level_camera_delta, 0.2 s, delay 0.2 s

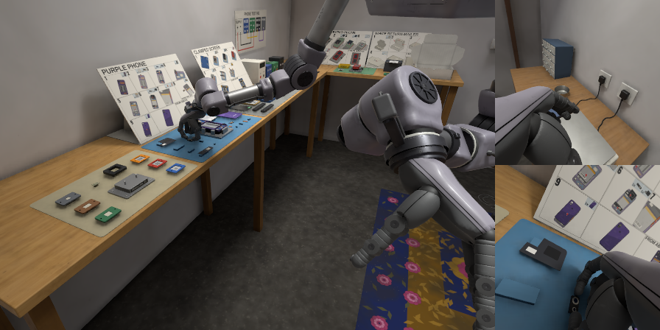R -220 456 1047, 2 100 -7, -73 7 68, 12, tips 15 28 109, 23 65 110, 5 43 74, -11 40 66, -27 38 59. L 168 252 200, -48 75 -46, -73 -5 68, 96, tips 15 12 123, 26 -105 124, 5 -106 125, -16 -106 122, -40 -102 103. Base. Camera 457, 0 48 88, 100 1 0

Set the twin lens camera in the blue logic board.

R500501500500500500488t500507500i499495500m500500500r500500499l500500500 L500500500 B500500500
